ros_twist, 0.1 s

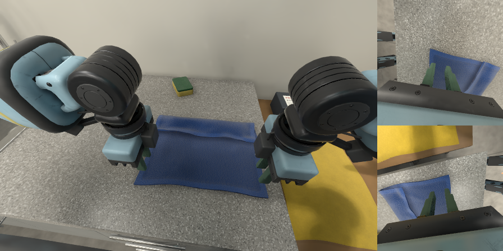R 378 -133 508, 4 1 -100, -100 0 -4, 24. L 376 136 508, 4 0 -100, 100 0 4, 24. Base. Head 7 47. Camera 195 9 832, 68 8 -73, 12 -99 0

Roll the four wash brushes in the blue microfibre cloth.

right_twist: {linear: {x: -0.025, y: -0.002, z: 0.002}, angular: {x: 0.02, y: 0.03, z: 0.00}}
right_gripper: {position: 0.024}
left_twist: {linear: {x: -0.022, y: 0.000, z: -0.004}, angular: {x: 0.00, y: 0.00, z: 0.00}}
left_gripper: {position: 0.024}
cmd_vel: {linear: {x: 0.000, y: 0.000}, angular: {z: 0.00}}
head: {pan: 0.00, tilt: 0.00}
